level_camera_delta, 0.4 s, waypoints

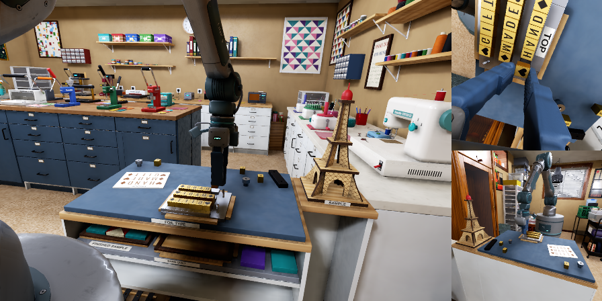R -8 267 586, -1 99 -10, 16 10 98, 21. Base. Camera 340, 1 30 96, 100 -3 0

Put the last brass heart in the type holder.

R500504500500499500498 B500500500
